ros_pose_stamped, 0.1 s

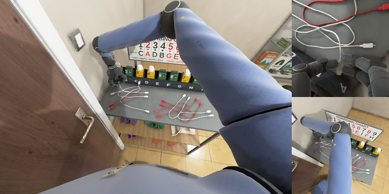R 779 248 51, 4 -8 -100, -38 92 -9, 6, tips 0 -17 158, 15 9 160, -15 15 160. Base. Camera 134 3 709, 62 2 -79, 3 -100 0
pose: {position: {x: 0.7794, y: 0.2478, z: 0.0510}, orientation: {x: -0.196, y: 0.980, z: -0.044, w: 0.010}}
gripper: {position: 0.0065}
thumb: {thumb_x: 0.0000, thumb_y: -0.0167, thumb_z: 0.1585}
index: {index_x: 0.0152, index_y: 0.0092, index_z: 0.1602}
middle: {middle_x: -0.0152, middle_y: 0.0154, middle_z: 0.1598}
base: {forward: 0.0000, left: 0.0000, turn_left: 0.000}

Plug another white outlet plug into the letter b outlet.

pose: {position: {x: 0.7607, y: 0.2230, z: 0.0698}, orientation: {x: -0.101, y: 0.994, z: -0.032, w: 0.004}}
gripper: {position: 0.0000}
thumb: {thumb_x: 0.0000, thumb_y: -0.0012, thumb_z: 0.1488}
index: {index_x: 0.0152, index_y: -0.0046, index_z: 0.1520}
middle: {middle_x: -0.0152, middle_y: 0.0019, middle_z: 0.1526}
